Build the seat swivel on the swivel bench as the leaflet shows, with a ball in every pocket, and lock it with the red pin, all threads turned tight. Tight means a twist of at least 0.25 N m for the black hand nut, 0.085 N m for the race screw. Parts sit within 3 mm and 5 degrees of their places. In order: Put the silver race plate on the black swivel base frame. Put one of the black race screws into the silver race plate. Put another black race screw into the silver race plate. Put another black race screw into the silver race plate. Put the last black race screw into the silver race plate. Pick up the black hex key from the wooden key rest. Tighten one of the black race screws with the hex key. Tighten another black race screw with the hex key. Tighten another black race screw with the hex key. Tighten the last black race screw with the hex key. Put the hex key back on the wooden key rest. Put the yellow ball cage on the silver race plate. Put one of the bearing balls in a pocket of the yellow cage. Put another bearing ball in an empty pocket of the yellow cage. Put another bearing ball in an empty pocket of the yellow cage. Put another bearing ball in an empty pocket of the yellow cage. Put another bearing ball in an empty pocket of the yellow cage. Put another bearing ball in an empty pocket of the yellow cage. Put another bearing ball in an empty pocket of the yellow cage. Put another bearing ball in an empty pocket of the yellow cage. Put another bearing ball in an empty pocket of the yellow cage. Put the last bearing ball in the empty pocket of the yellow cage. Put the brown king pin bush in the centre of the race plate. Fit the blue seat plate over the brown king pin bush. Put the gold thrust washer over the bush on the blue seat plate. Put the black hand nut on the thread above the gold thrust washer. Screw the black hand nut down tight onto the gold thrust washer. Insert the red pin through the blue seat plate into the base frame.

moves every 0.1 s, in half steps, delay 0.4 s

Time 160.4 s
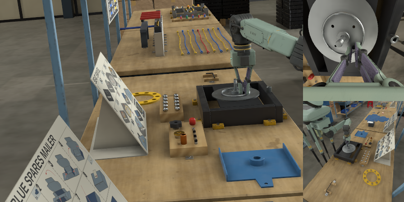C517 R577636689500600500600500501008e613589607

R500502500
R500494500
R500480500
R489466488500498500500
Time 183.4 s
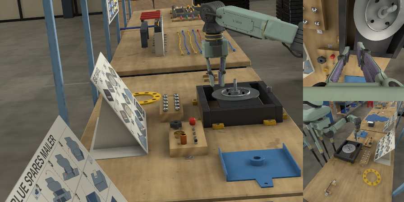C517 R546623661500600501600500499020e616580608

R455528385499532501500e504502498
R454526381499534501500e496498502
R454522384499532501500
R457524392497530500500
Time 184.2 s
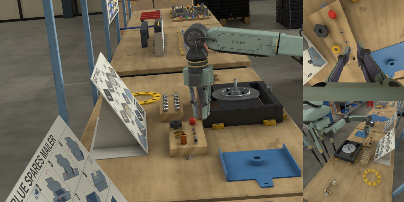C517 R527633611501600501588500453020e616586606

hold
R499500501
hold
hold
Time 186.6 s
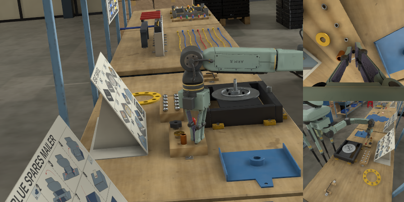C517 R525645604500600500585500447008e615593606

R535460563500490500500
R548470594500486500500
R554474607501484499500
R557472613501484499500
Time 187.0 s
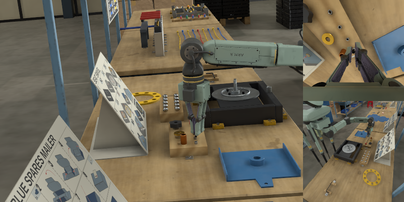C517 R526636608500600500586500448008e616588606

R559472614501484499500
R559474614503482497500
R559474614503482497500
R557474613503482497500
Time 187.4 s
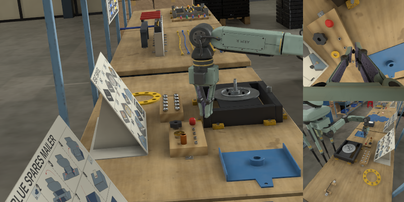C517 R538630630499600499591501458008e624583604

R559472614503484500500
R560472616503484500500
R557474613501482499500
R557474616501482499500e462474525
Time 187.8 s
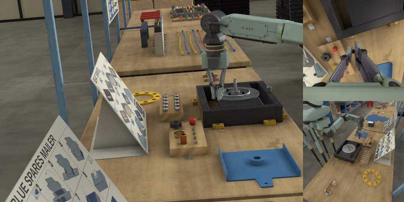C517 R550624654500600499596500471008e625576606

R557472616503484500500e446492524
R556476612504484498500e436496529
R556494609503484497500e423504536
R549518598501486499500e426506538
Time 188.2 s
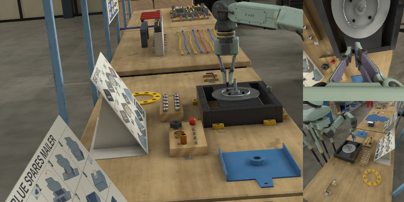C517 R565618682499600499599501485008e621568611

R533558565501490499500
R514590526
R502582507
R499550501
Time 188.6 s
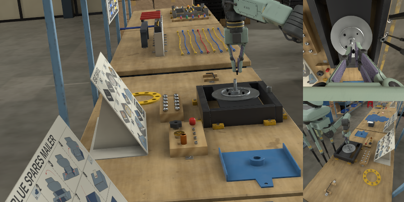C517 R576619704499600499600501496008e606568618

R500522500
R500508500
hold
hold
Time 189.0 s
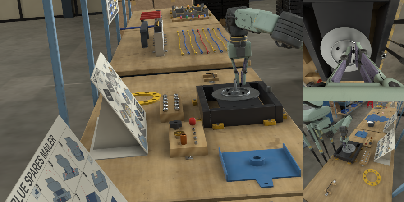C517 R577633705501600500600499497008e602572619

hold
hold
R500502500
R500506500
R500508500
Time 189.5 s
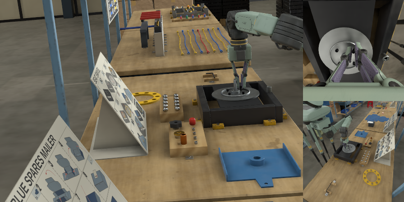C517 R577634705500600500600500497008e602573618

R500506500
R500506500
R500508500
R499506499
R500500500
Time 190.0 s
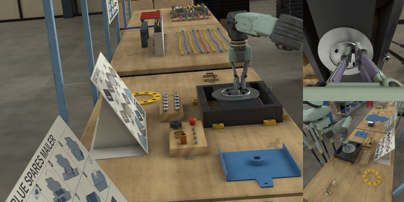C517 R577635705500600500600500497008e601573618

hold
hold
hold
hold
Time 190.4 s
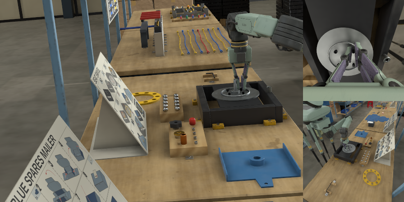C517 R577636705501600500600499497008e601574618

hold
R501500499500540500500
R504502498500582500500
R504502498500600500500
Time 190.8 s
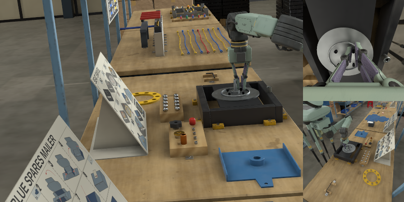C517 R577636705500600500600500497008e601573618

R504500498500600500500
R503500497501598501500
R503502497500594500500
R500502497499560501500
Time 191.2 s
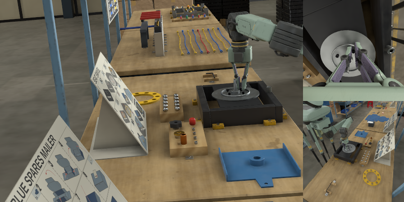C517 R578636705500600500587500450008e599581617

hold
hold
R499502501500500500500
hold
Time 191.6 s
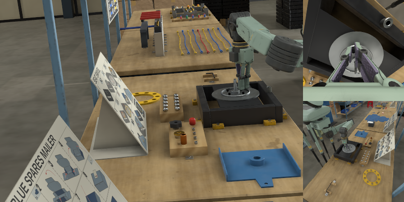C517 R578636704500600500541500409008e596590617

R499502501500500500510
R500502500500500500509
hold
R500502500
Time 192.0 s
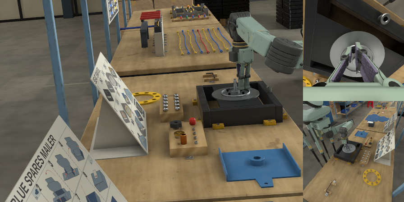C517 R578636704500600500541500409008e596590617

R500500500
R500488500
R499472507
R496460534500502500500
